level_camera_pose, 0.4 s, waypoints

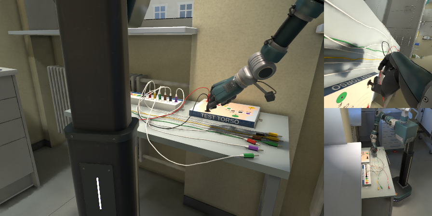R 224 253 769, -5 71 71, -93 23 -29, 10, tips 17 30 106, 18 65 108, 7 44 74, -10 40 66, -21 39 59. Base. Camera 338, 0 32 95, 100 -1 0
R556563442495571571407523471010t500500500i500500500m500500500r500500500l500500500 B500500500

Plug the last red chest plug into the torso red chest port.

R563566430503593537422525443010t499500500l501500500
